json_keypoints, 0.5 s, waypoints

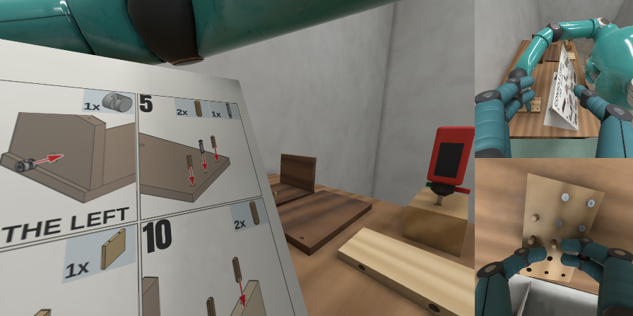R 507 151 39, 0 -1 -100, 28 -96 0, 17, tips 0 -18 129, 12 17 131, -12 16 131. L 379 302 423, -2 -89 -46, -100 2 0, 57, tips 0 38 146, 12 -36 146, -12 -36 147. Base. Camera 175 -52 209, 82 -56 -14, -57 -83 0
{"right": {"points": [507.8, 151.8, 159.0, 502.3, 169.0, 38.9, 512.7, 133.3, 39.1], "thumb": [0.0, -17.8, 129.5], "index": [11.5, 16.7, 130.7], "middle": [-11.5, 16.2, 130.7]}, "left": {"points": [381.5, 408.0, 478.9, 340.6, 302.5, 423.5, 417.7, 300.9, 423.2], "thumb": [0.0, 37.9, 145.7], "index": [11.5, -36.4, 146.4], "middle": [-11.5, -36.3, 147.0]}, "base": [0.0, 0.0, 0.000]}

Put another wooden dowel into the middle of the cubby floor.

{"right": {"points": [507.4, 151.3, 151.8, 501.9, 168.7, 31.8, 512.3, 132.6, 31.9], "thumb": [0.0, -17.6, 129.3], "index": [11.5, 16.8, 130.6], "middle": [-11.5, 16.5, 130.8]}, "left": {"points": [381.6, 408.0, 478.9, 340.4, 302.4, 423.5, 417.9, 300.9, 423.2], "thumb": [0.0, 38.2, 145.7], "index": [11.5, -36.9, 146.5], "middle": [-11.5, -36.2, 147.0]}, "base": [-0.1, -0.1, 0.000]}
